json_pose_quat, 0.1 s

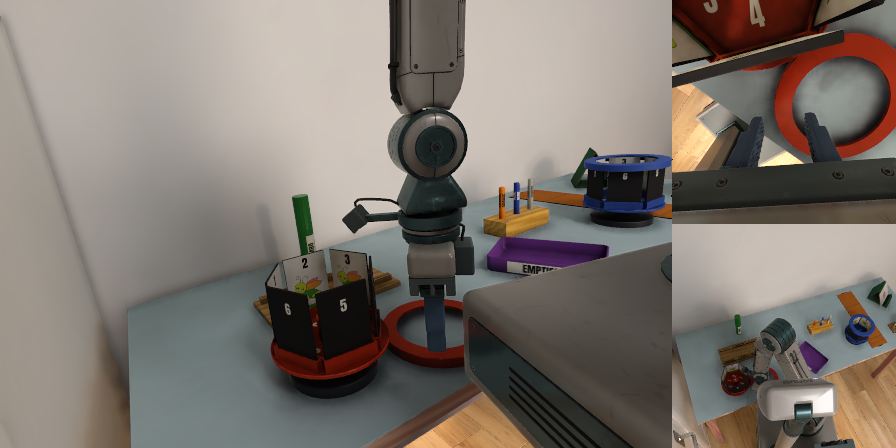R 267 194 49, 0 -1 -100, 88 -47 1, 42. Camera -104 379 311, 94 -20 -27, -24 -96 -12
{"arm": {"position": [0.267, 0.194, 0.049], "rotation": [0.003, 0.858, 0.513, 0.000], "gripper": 0.042}}

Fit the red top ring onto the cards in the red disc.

{"arm": {"position": [0.267, 0.195, 0.047]}}
